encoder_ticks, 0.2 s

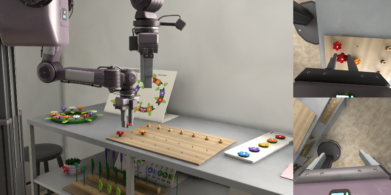R joints -31 120 23 122 -67 16 139, 393 -329 330, 0 0 -100, 0 -100 0, 110. L joints -13 5 -19 104 50 -90 104, 358 188 68, 0 0 -100, 70 71 0, 31. Torso joints 850. Base. Camera 322 -1132 434, 9 98 -18, 100 -9 1
1700,3414,2309,3439,1290,2226,3634,110,1900,2103,1837,3236,2616,1019,3236,31,850,0,0,2048

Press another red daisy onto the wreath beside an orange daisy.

1699,3415,2309,3438,1291,2226,3633,110,1849,2075,1952,3271,2593,1029,3152,25,850,0,0,2048
